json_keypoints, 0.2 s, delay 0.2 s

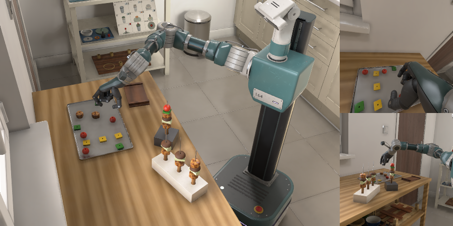R 573 -452 887, 30 13 -94, 42 -91 0, 25, tips 17 19 107, 16 75 108, 6 44 74, -10 40 66, -22 39 59. Base. Camera 1335 469 1820, -61 -48 -63, -63 77 2
{"arm": {"points": [537.3, -468.2, 999.9, 563.9, -431.5, 886.5, 582.9, -472.8, 886.7], "thumb": [16.6, 18.6, 106.6], "index": [16.2, 74.6, 108.1], "middle": [6.3, 43.6, 74.1], "ring": [-9.5, 40.1, 65.8], "little": [-21.5, 39.3, 59.4]}, "base": [0.0, 0.0, 0.000]}

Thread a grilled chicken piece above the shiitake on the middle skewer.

{"arm": {"points": [513.5, -548.2, 938.9, 540.4, -510.1, 826.0, 561.1, -550.9, 826.4], "thumb": [15.7, 18.9, 106.7], "index": [16.0, 75.0, 108.3], "middle": [6.3, 43.6, 73.6], "ring": [-9.6, 40.3, 65.9], "little": [-21.5, 38.8, 58.7]}, "base": [0.0, 0.1, 0.000]}
